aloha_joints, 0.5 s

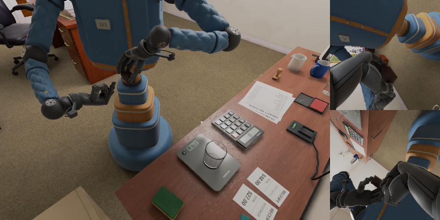R joints 49 16 -62 63 -51 94 -99, 377 23 258, -61 61 51, -36 36 -86, 0, tips 23 44 81, 23 47 124, 6 44 75, -13 40 67. L joints 50 50 -59 130 94 -64 -93, 331 80 265, 39 -46 -79, 82 57 8, 45, tips 17 -16 124, 26 -79 125, 6 -76 124, -15 -71 121. Torso joints 413. Camera 926 261 678, -70 -3 -71, -5 100 0
[0.870, 0.872, -1.023, 2.268, 1.641, -1.125, -1.626, 0.47, 0.017, -0.016, 0.124, 0.026, -0.079, 0.125, 0.006, -0.076, 0.124, -0.015, -0.071, 0.121, 0.859, 0.280, -1.075, 1.106, -0.882, 1.643, -1.732, 0.00, 0.023, 0.044, 0.081, 0.023, 0.047, 0.124, 0.006, 0.044, 0.075, -0.013, 0.040, 0.067, 0.413]

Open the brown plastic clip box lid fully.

[0.873, 0.867, -1.022, 2.269, 1.656, -1.136, -1.642, 0.31, 0.021, -0.043, 0.118, 0.025, -0.059, 0.121, 0.006, -0.066, 0.122, -0.015, -0.071, 0.121, 0.854, 0.280, -1.077, 1.114, -0.884, 1.636, -1.729, 0.00, 0.023, 0.044, 0.081, 0.024, 0.047, 0.124, 0.006, 0.044, 0.076, -0.013, 0.040, 0.066, 0.413]
